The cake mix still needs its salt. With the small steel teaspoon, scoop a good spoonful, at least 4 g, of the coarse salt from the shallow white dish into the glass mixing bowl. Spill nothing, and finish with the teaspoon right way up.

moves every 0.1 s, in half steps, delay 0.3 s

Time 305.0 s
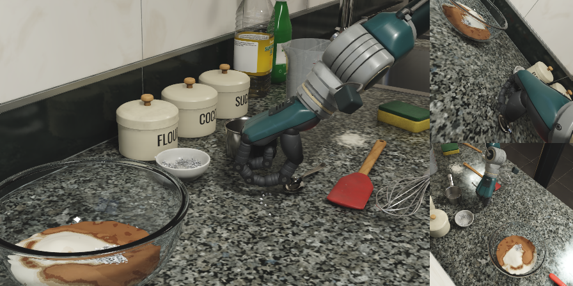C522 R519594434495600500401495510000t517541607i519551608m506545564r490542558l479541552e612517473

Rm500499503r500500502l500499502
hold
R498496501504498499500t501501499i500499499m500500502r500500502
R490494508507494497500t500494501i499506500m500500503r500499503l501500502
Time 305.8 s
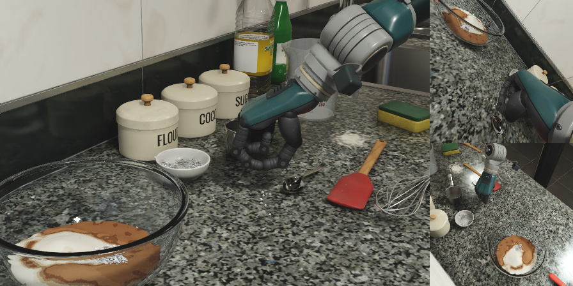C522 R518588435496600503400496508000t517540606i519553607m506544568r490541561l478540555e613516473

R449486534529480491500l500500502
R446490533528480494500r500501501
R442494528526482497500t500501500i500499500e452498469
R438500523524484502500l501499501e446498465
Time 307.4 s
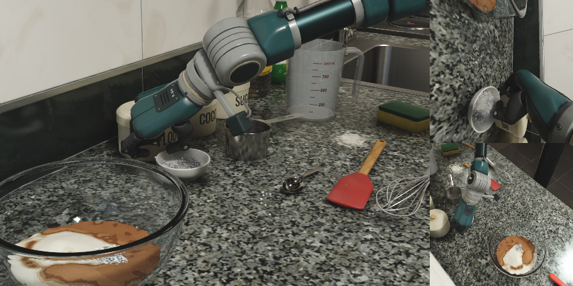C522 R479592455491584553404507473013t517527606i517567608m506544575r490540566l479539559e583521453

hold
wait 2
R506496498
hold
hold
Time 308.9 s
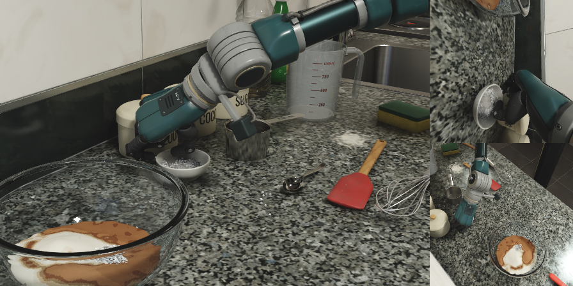C522 R481593455492584553404508474013t517527606i517567608m506544575r490540566l479539559e584521454

R513492500
R515494499
R520492497496504500500
R523488498493508498500
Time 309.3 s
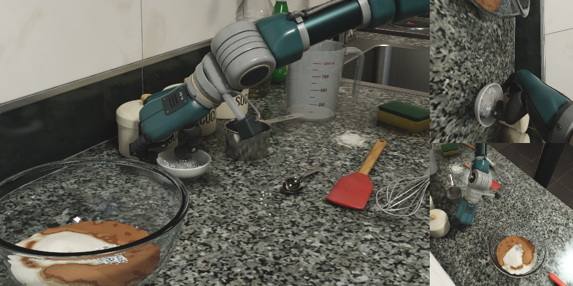C522 R483593455492584553404508473013t517527606i517567608m506544575r490540566l479539559e586521455

R516490498
R507496497
R504500499499500498500
hold
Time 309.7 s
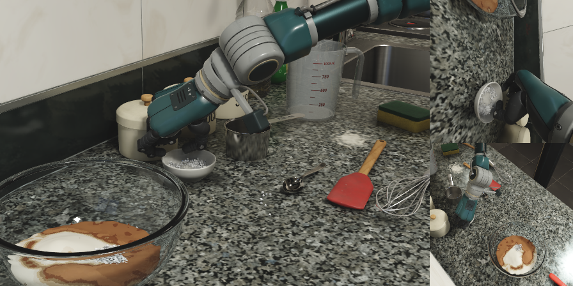C522 R486591455494586551403507476013t517527606i517567608m506544575r490540566l479539559e588520458

hold
R511496496496506500500
R521494494491514499500
R534494494487522499500
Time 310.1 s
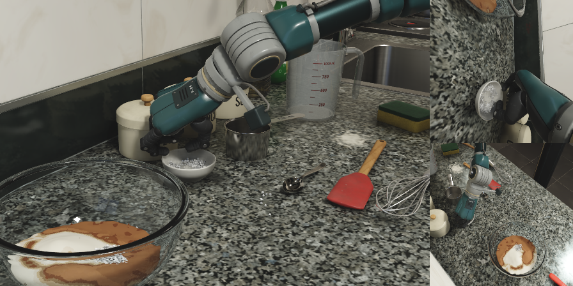C522 R487591455495586550403508476013t517527606i517567608m506544575r490540566l479539559e589520458

R542494493482526498500
R543494490480528497500
R539496490480528497500
R528500490478528500500
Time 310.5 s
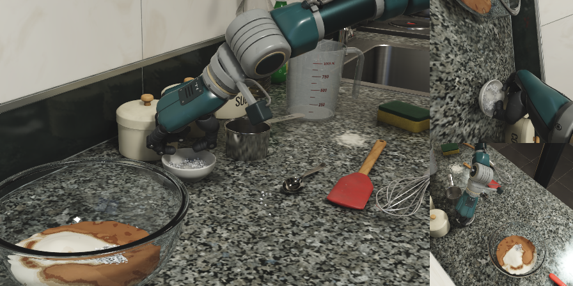C522 R491590454500589545401507485013t517527606i517567608m506544575r490540566l479539559e591520460

R519502489475526501500e508496505
R515502488475526503500e506496504
R513504489475526503500
R513510489479522501500
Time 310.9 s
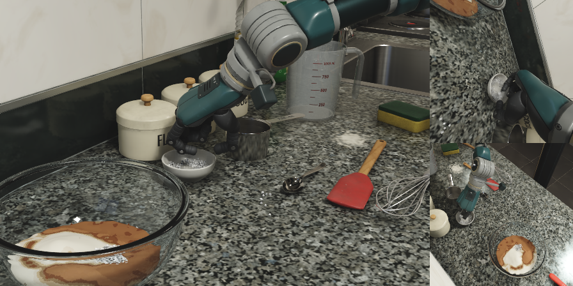C522 R499590452509595529400508505013t517527606i517567608m506544575r490540566l479539559e595519463

R512512491482518503500
R509512490484514504500
R510510492489512504500
R514506491493512503500
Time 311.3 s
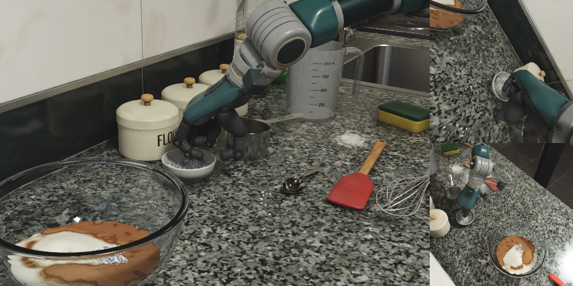C522 R501592449511599510403508522013t517527606i517567608m506544575r490540566l479539559e597519464

R517502487494510502500
R518498485496508501500
R520498484498508501500
R520498486498508501500
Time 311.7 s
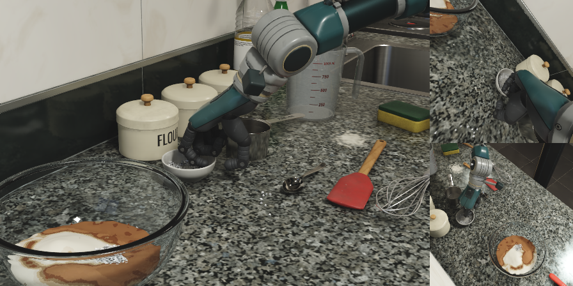C522 R503595447509600500405508531013t517527606i517567608m506544575r490540566l479539559e598520465

R522498485500506500500
R522498485500506500500
R522498483500506500500
R519496487500504500500
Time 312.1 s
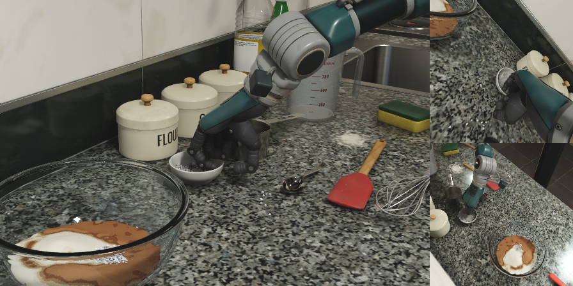C522 R507595444508600497407508537013t517527606i517567608m506544575r490540566l479539559e600519466

R514492491499504498500
R507482495500504500500
R501474497500504500500
R500472500500504500500
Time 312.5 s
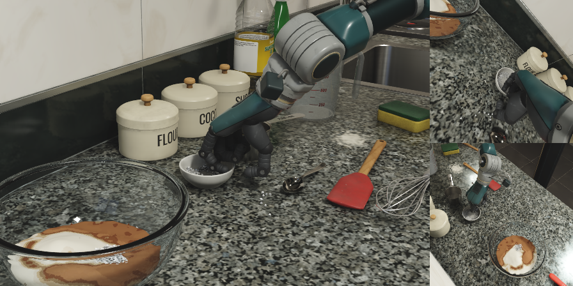C522 R511595441507600497409508541013t517527606i517567608m506544575r490540566l479539559e602519467

R499476498500504500500
R501486497
hold
R504498499
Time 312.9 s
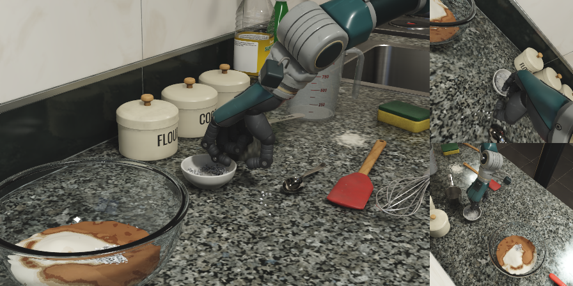C522 R511590440508600496410509543013t517527606i517567608m506544575r490540566l479539559e603518468

hold
R504498500t500502500i500497500
R514500503503502501500t501504500i501495500
R527500509504504505500
R548502520506508511500t500501499i500498499m500500499r500500499
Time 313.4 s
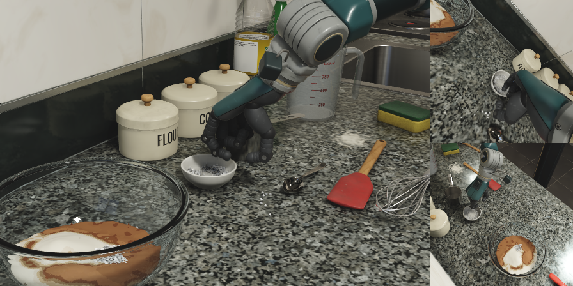C522 R511588440508600496411509544013t517527606i517567608m506544575r490540566l479539559e603518468

R565504531507510514500t500499500i500499500m499500500r500499500
R575504536510512515500t500498500i500499500r500499500
R577506535510512515500t500501499i500496499m500500498r500500499l500500499
R572510533507510514500t500501500i500499500m501500500r500501500l500500501
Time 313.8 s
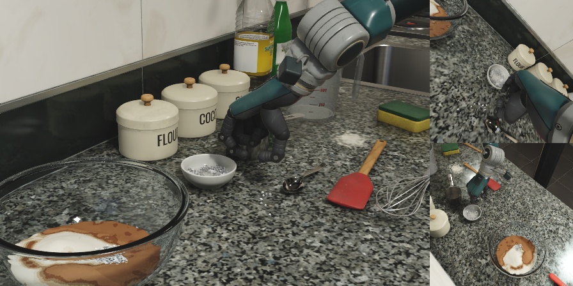C522 R518589444502600499413502549007t518530606i518563607m506544574r490540566l479539559e608517471

R564514529506508511500t500503499i500498499m500500499r500501499l500500499
R550520524505506507500t500501501i500502501m500500501r500500501l500500501
R536524516
R523520511m500500501e514500503
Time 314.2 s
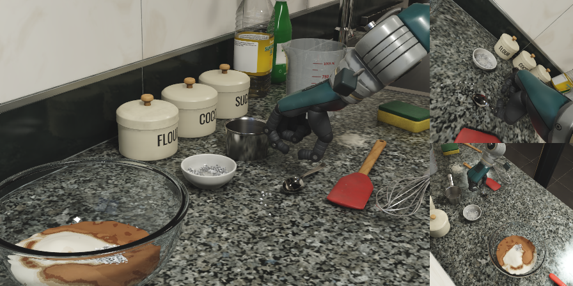C522 R533591453491599506417489555006t518531606i518561607m506543573r490540565l479539559e623514476

R515512505e510504503
R507506502e503502503
Re500500500
hold
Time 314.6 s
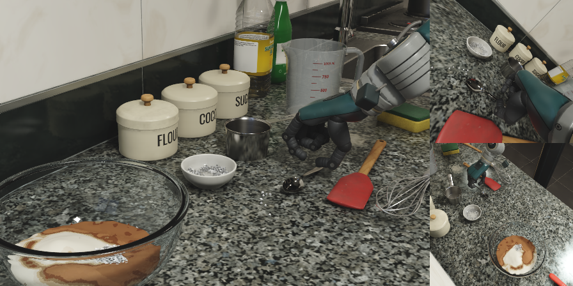C522 R540596456489599508419486556006t518532607i518562608m506543574r490540566l478539560e629513478

hold
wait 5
R502504499
R502510499
R503514497
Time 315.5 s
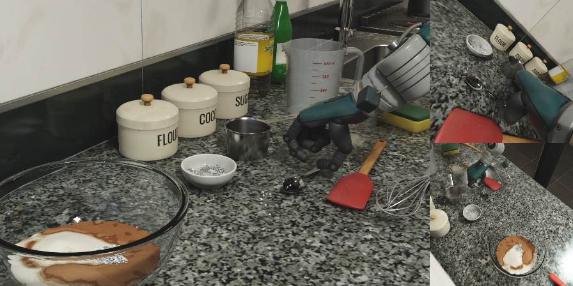C522 R540596457489599508419486556006t518532607i518562608m506543574r490540566l478539560e629513478

R503516497
R503512497
hold
R504500499
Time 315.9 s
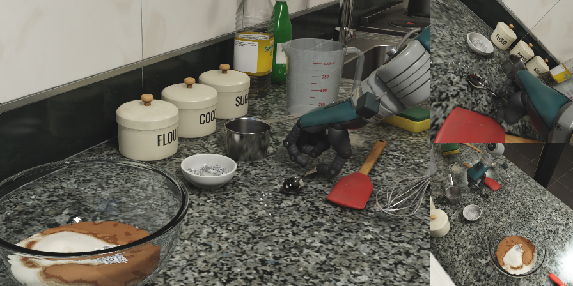C522 R540599456489599508419486556006t518532607i518562608m506543574r490540566l478539560e628514477

R502500499
hold
hold
R504498499498498501500t500503500i500497500
Rt500505500i500495500
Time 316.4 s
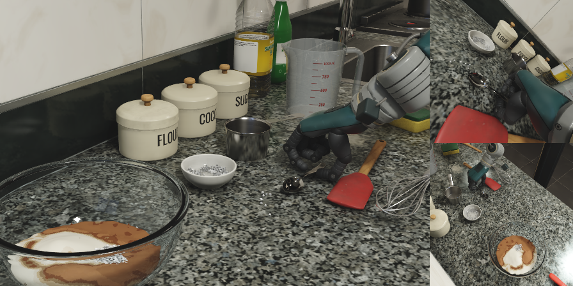C522 R540600457489599508419486556006t518532607i518562608m506543574r490540566l478539560e627514477

R503498497i500495500
Ri501495500
Ri501495500
Rt500501500i501494500
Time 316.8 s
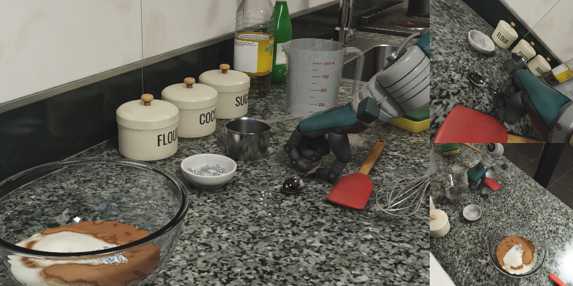C522 R541600457489599507418487556002t518534607i518560608m506543574r490540566l478539560e628514477

Rt500498499i500499499
Rt500501498i500498497m500500499r500500499l501500499
Rt500502498i500497497m500500497r500500497l501500497
Rt501504498
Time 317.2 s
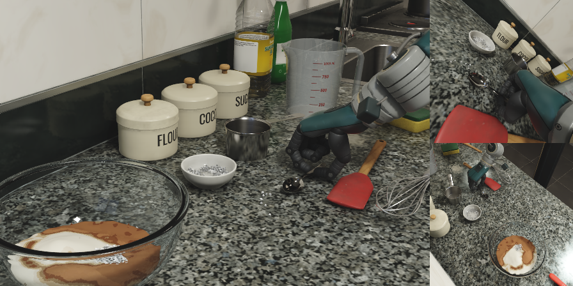C522 R540600456489599507418487556000t517536607i519555609m506543574r490540566l478539560e628514477

Rm500500497r500500497l500500497
Rm500500497r500500497l500500498
Rm500500497r500500497l500500498
Rm500500497r500500497l500501498
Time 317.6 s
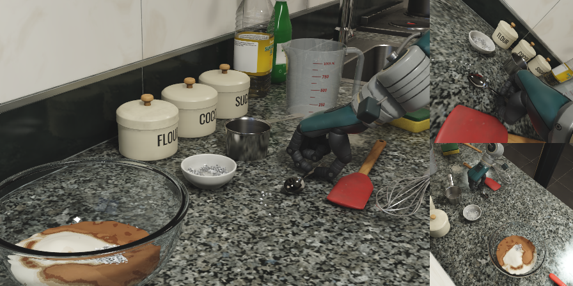C522 R540600456489599507418487556000t518536605i519554607m506543571r490540563l479539557e628514477

R502498499499500498500m500500497l500501498
R500498500494500489500
R498498501489500483500m500501498r500501498l500501498
R498498501486500480500
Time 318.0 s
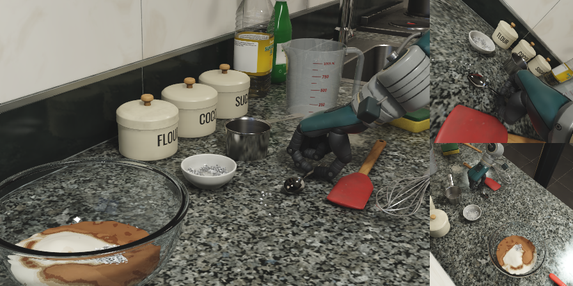C522 R541600456489599507418487556000t518537605i519554607m506544568r490540560l479540555e628514477

R500498500485500478500
R498498501485500478500t500503499m500500499r499502499
R498498501487500481500
R500498500493500488500
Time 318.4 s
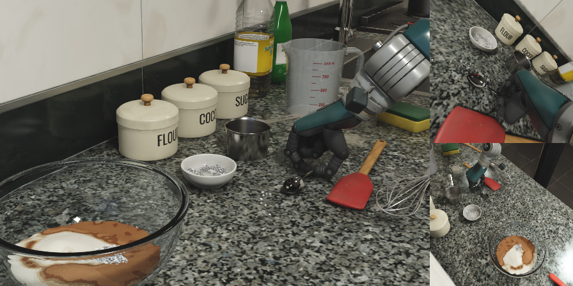C522 R540600456500600500417500556000t518537605i519554607m506544565r490541558l478541552e627514477

R502498499
R504498499500500500500
hold
Rt500502499
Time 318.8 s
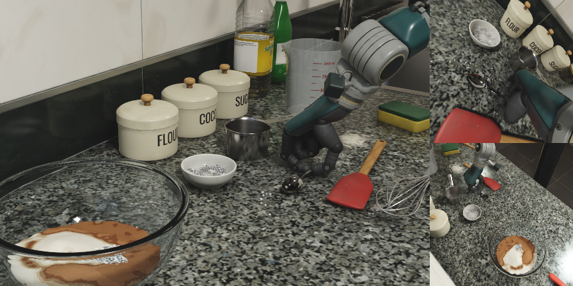C522 R540600456514599490419517555000t518537605i519554607m506544565r490542557l478541552e625514477

Rt500501500i500499500
Rt500499500i500501500
Ri500502500
Rt500498500i500502500
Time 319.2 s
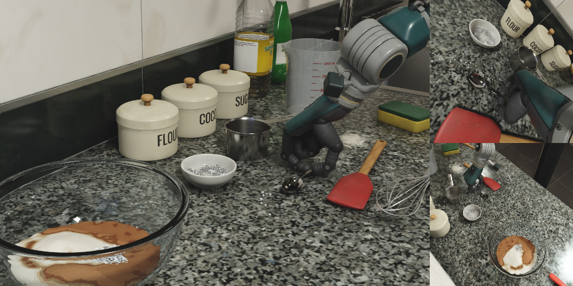C522 R541600456514599490419517555000t518537605i519554607m507544564r490542557l478541552e625514477

Rt500497500i499503500
Rt500497500i499505500m500499504r500498502l500500502
Ri499505500m500500506r500499504
Rt500499501m500500503l501497504
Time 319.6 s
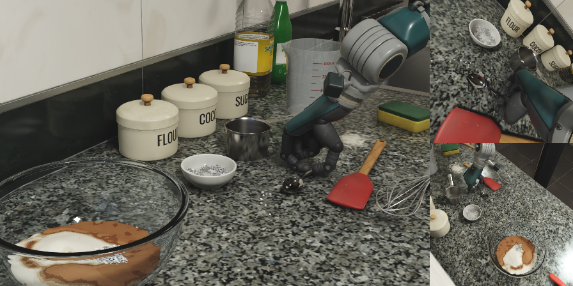C522 R541600456514599490419517555000t518536606i519555607m506544564r490542557l478541552e625514477

Rm500499504r500500502l501498503
Ri500501501m500499503r500500502l501499503
Rr500500502l500500502
Rm500501502r500500502
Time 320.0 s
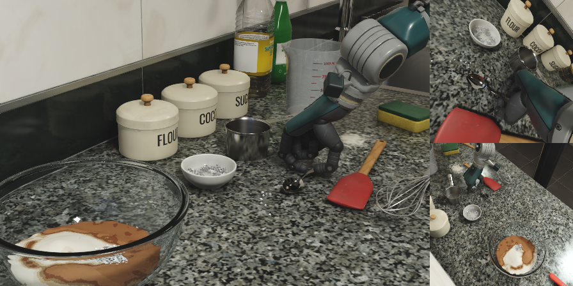C522 R541600456514599490419517555004t518533606i518560607m507544569r490541561l478541555e625514477

Rr500500502l500500501
R502500499501500502500
R502500499506500511500i499501501r500499501
R505498496513500519500
R507498495517500523500
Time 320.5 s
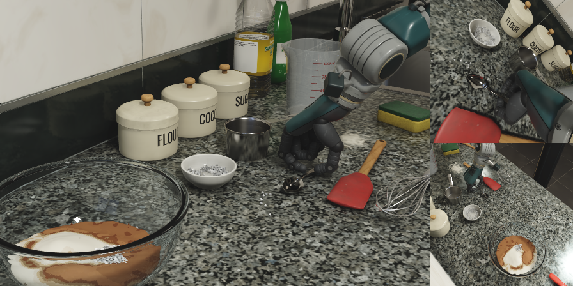C522 R541600456514599490419517555004t517533607i518561608m507544573r490541564l478539558e625514477

R505498496516500526500r500500501l501500501
R503498497516500526500i500500499m500500501
R503498497515500522500
R503500497509500514500
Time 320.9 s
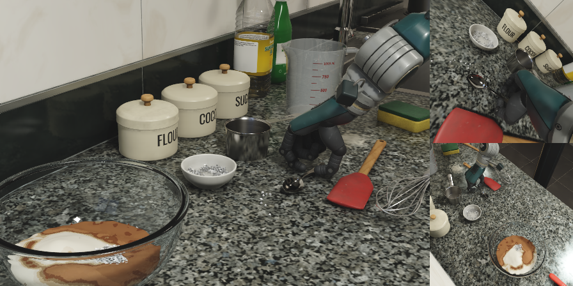C522 R540600457502600499417502556005t517533607i518562609m507544573r490540565l478539558e627514477

hold
hold
hold
R505500496501500502500t500505500i501495500
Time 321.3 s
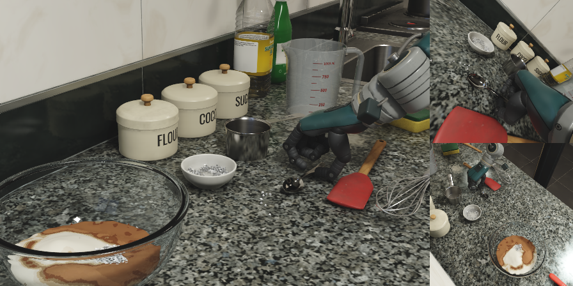C522 R540600457486599509419484556005t517532607i518562608m507544574r490540566l479539559e628514477

R506500493502498506500
Ri501495500
R504498499i500495500
Ri500495500
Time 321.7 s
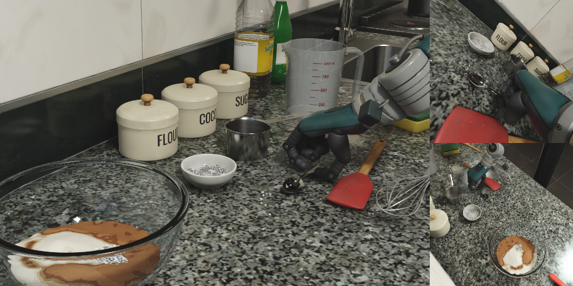C522 R540600457486599509419483555004t518533607i518561608m507544574r490540566l479539559e627514477

Rt500497499i500499499
Rt500500498i500498498m500500499r500500499l500500499
Rt500501498m500500497r500500497l500500497
Rt500503499i500497499
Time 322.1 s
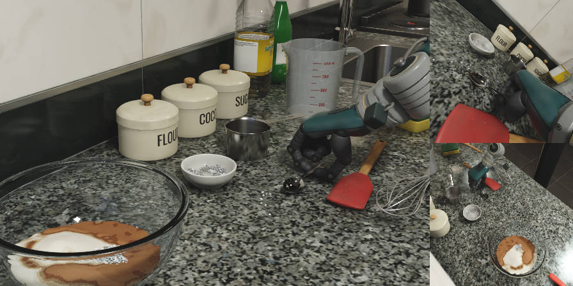C522 R540600456484598510418481555000t517537607i519555608m507544574r490540566l479539559e628514477

Rm500500497r500500497
Rm500500497r500500497l501501498
Rt501503499i501497499m500500497l501501498
Rm500500497r500501497l500501498
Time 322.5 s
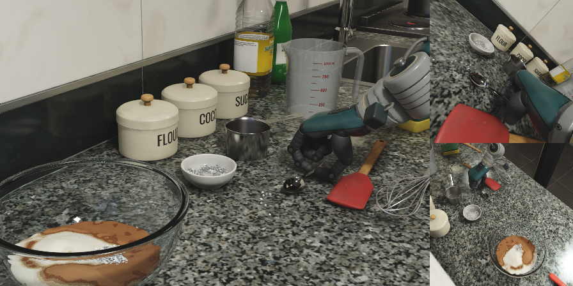C522 R540600456484598510418481555000t517536605i519554607m507544571r490540563l479539557e628514477

Rm500500497l500501498
Rt500503499
R501494497502500499500
R502488499
R502476499
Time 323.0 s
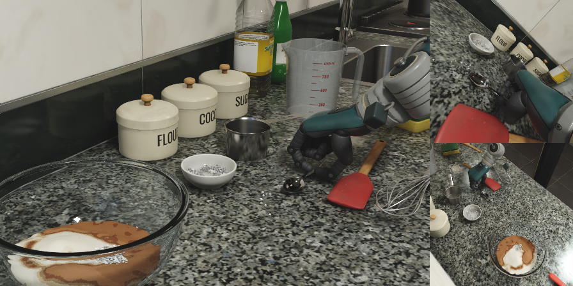C522 R540600456484598510419481555000t518536606i520554607m507544567r490541559l479541554e628514477

R502466499
R501456497
R501452497
R503458497e523500504
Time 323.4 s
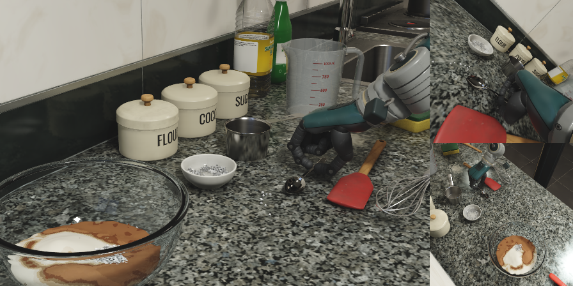C522 R540598456484598511418481555000t517537606i520553607m507544566r490541559l479541553e629513478

R502470499
R501484497
R502494499
hold
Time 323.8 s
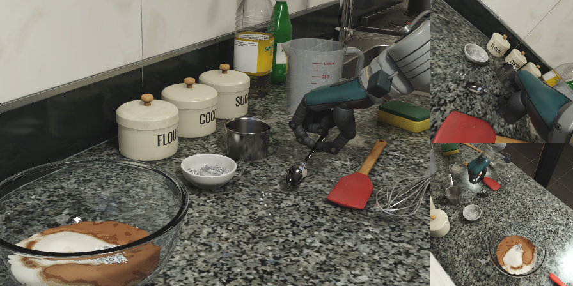C522 R540588456484598511418481555000t517537606i520553607m507544566r490541559l479541553e633512478

hold
R501494497500502500500
R499488496498506501500
R493480494497514499500
